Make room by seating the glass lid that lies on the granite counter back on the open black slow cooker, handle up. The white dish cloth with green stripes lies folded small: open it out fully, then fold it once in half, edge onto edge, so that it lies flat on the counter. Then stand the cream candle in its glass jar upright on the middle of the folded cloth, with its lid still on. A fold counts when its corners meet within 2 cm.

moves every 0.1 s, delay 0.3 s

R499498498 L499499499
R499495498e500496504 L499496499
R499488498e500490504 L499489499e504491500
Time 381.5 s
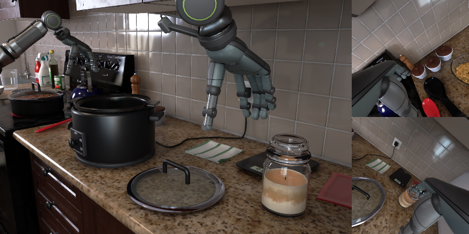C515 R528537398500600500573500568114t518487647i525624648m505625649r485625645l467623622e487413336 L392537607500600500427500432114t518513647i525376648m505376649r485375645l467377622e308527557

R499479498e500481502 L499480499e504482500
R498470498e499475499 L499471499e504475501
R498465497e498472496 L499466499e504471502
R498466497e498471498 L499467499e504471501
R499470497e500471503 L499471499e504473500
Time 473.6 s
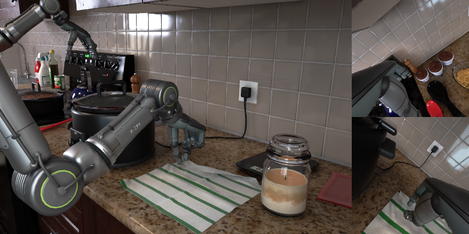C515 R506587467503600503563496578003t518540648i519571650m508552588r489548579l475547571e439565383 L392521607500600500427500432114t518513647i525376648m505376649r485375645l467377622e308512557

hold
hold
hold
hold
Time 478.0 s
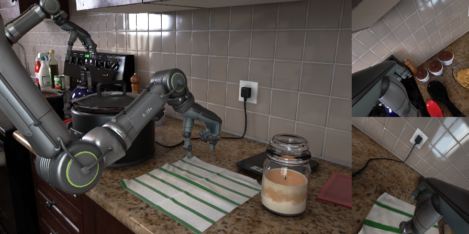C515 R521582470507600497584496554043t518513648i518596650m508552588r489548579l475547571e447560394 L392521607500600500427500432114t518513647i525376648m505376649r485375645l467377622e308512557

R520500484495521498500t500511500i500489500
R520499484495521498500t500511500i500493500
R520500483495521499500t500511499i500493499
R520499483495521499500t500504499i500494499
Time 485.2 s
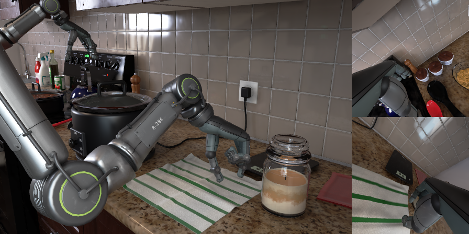C515 R535583430511598483593495536024t518527648i518585649m508552588r488548579l474546571e455562366 L392521607500600500427500432114t518513647i525376648m505376649r485375645l467377622e308511557

R485500472504476505500
R485500472504476505500
R485500472503476505500
R485500472503476505500
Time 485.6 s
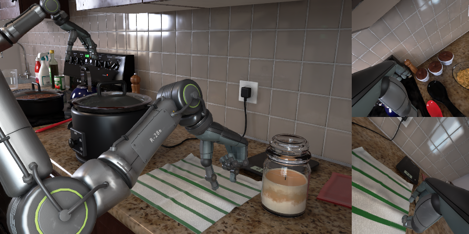C515 R530583422512599489580497559024t518527648i518585649m508552588r488548579l474546571e456560346 L392521607500600500427500432114t518513647i525376648m505376649r485375645l467377622e308512557

R485500473502476505500
R486500474502476505500
R485500475502476505500
R485500475502476505500
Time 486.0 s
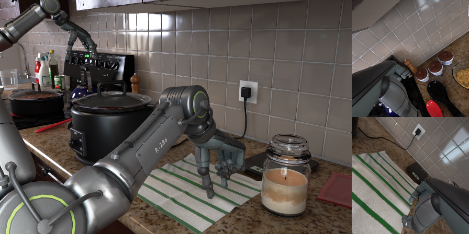C515 R525584414510599495561498579024t518527648i518585649m508552588r488548579l474546571e458553327 L392521607500600500427500432114t518513647i525376648m505376649r485375645l467377622e308512557

R485501475501476504500
R485502475501476504500
R485502477501476504500
R486504480501479504500
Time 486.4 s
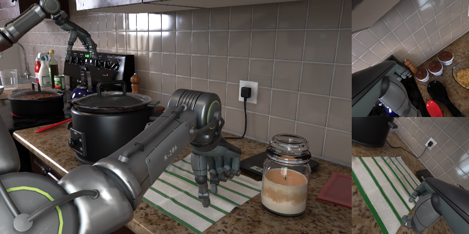C515 R520584406506600499538499593024t518527648i518585649m508552588r488548579l474546571e461544313 L392521607500600500427500432114t518513647i525376648m505376649r485375645l467377622e308512557

R489507484500483503500
R492507489500489502500
hold
R498501496500497501500
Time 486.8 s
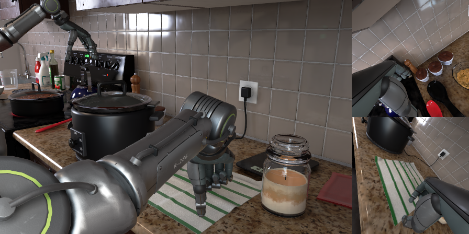C515 R515585399502600501512499599024t518527648i518585649m508552588r488548579l474546571e463537305 L392521607500600500427500432114t518513647i525376648m505376649r485375645l467377622e308512557

R499500498
hold
hold
R498509498
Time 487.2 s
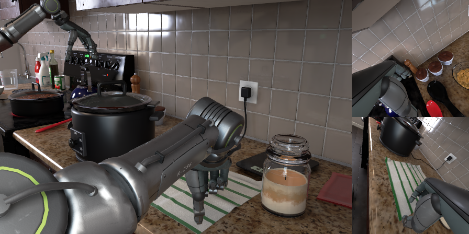C515 R513587396501600501502499600024t518527648i518585649m508552588r488548579l474546571e463536304 L392521607500600500427500432114t518513647i525376648m505376649r485375645l467377622e308512557

R498518498
R498523497
R498520498499500500500
R499513499
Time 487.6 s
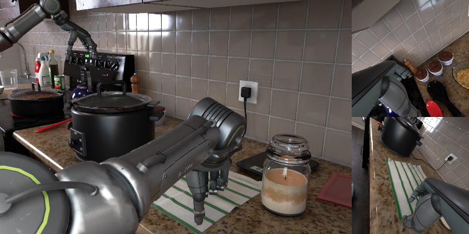C515 R513587396500600501502499600024t518527648i518585649m508552588r488548579l474546571e463536304 L392521607500600500427500432114t518513647i525376648m505376649r485375645l467377622e308512557

R499507499
R499502499500500500500
Rt500503500i500499500
Rt500507499i500495499m500500497r500501497l501501497
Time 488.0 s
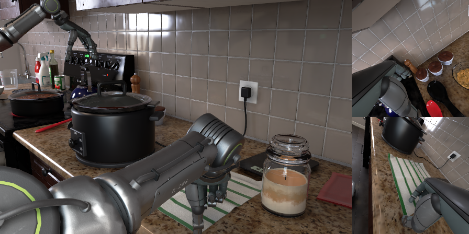C515 R512594395500600500502500600024t518527648i518585649m508552588r488548579l474546571e460540306 L392521607500600500427500432114t518513647i525376648m505376649r485375645l467377622e308512557

Rt501509499i501493499m500500496r500500496
R500502500t501511498i501492499l501501497
R500502503t501511498i501493499m500500496r500500497l501500497
R500502504t500509498i500494499m500500496r500500497
